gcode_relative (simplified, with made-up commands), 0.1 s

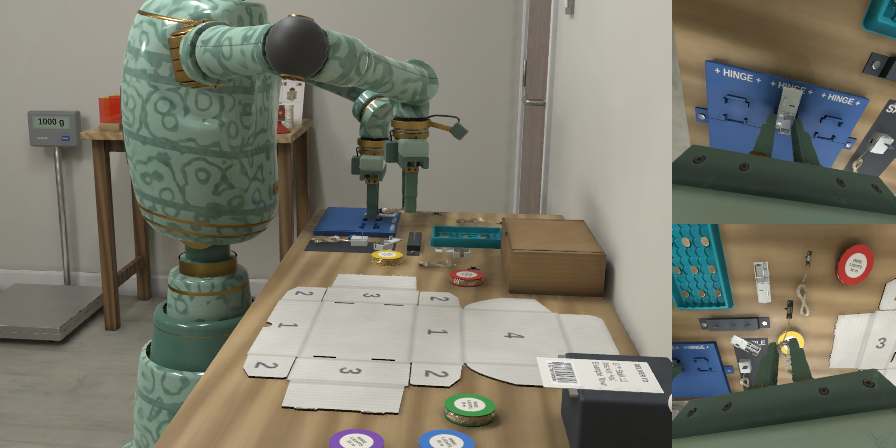R 445 -240 924, 0 0 -100, 21 -98 0, 17. L 356 15 851, -1 -1 -100, 0 -100 1, 22. Base. Camera 517 -1731 1252, -13 96 -24, 99 13 0

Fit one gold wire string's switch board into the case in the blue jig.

T1 G91 G1 X0.0 Y0.0 Z0.0 A0.0 B0.0 C0.0 S0.0
T2 G91 G1 X0.4 Y0.0 Z-0.3 A0.0 B0.0 C0.0 S32.2
